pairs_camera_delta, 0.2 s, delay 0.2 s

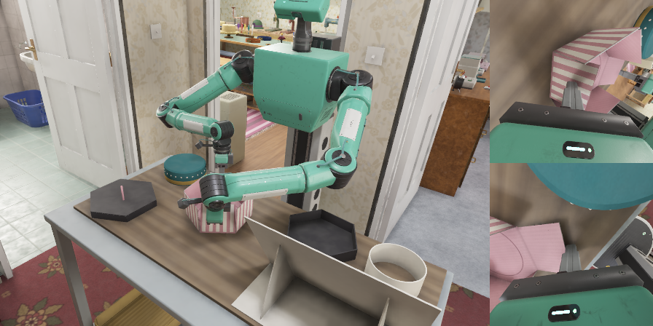R -93 71 1387, -3 94 34, -3 -34 94, 0. L -90 167 1112, -3 46 89, 1 -89 46, 0. Base. Camera 753, 4 -88 -48

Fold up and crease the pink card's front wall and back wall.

R: position x=+0 y=-2 z=-3 rotation rx=-1.7 ry=+0.0 rz=-0.1 grip=+1 | L: position x=-2 y=+19 z=+54 rotation rx=+0.1 ry=+0.0 rz=-0.1 | base forward=+0 left=+0 turn_left=+0.0
